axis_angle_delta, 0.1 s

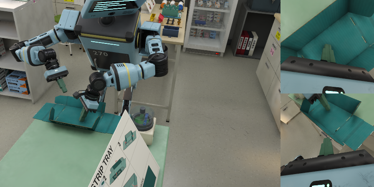R 485 -125 62, 44 60 -67, 81 -59 0, 0. L 628 26 17, 26 -32 -91, -77 -63 0, 0. Base. Camera 1519 444 824, -82 -13 -56, -20 98 6

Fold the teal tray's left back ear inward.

right position: 0.1 -0.3 -3.5; rotation: 0.76 -0.59 0.27 0.5
left position: 0.0 0.0 -0.7; rotation: 0.45 0.89 -0.10 0.5
base: 0.0 0.0 0.0
